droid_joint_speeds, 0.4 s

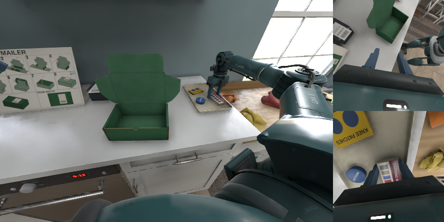R joints 96 72 -96 63 -88 90 0, 458 -581 935, -1 0 -100, -15 -99 1, 53. L joints 119 39 -95 65 -37 94 -62, 511 165 1210, -8 -64 -76, -99 13 -1, 50. Torso joints 359. Base. Head -31 40. Camera 103 -43 1296, 66 -39 -64, -51 -86 0

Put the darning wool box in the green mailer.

[0.18, -0.03, 0.08, -0.04, -0.06, 0.25, -0.01, 0.59, 0.00, 0.00, 0.00, 0.00, 0.00, 0.00, 0.00, 0.54, 0.000, 0.000, 0.000, 0.000, 0.00, 0.00]
